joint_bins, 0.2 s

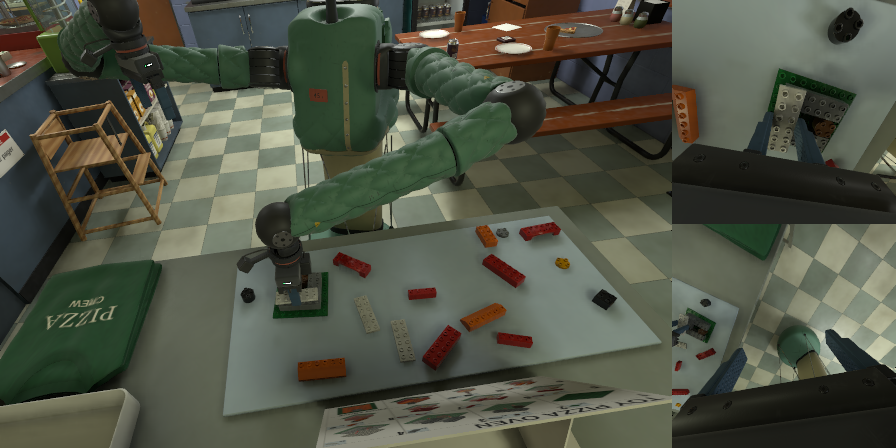R joints 115 65 -84 121 -65 108 -87, 576 -324 385, 0 0 -100, -52 -85 0, 110. L joints 100 28 -107 93 99 -77 -11, 825 41 64, 0 0 -100, -96 -27 0, 31. Torso joints 576. Base. Camera 1290 279 715, -72 -20 -66, -20 98 -8

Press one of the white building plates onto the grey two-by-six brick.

128 128 128 128 128 128 128 255 128 129 127 131 126 129 120 0 128 128 128 128
